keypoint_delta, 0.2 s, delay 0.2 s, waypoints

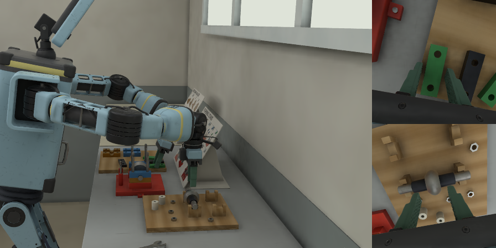R 34 527 1482, 0 100 -1, 14 -1 -99, 47. L -118 616 1946, -33 94 -7, -20 0 98, 40. Base. Camera 648, 1 22 98, 100 -3 0

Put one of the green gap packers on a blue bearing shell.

R499500500502500500501501500 L500499499505500479495501526 B500500500
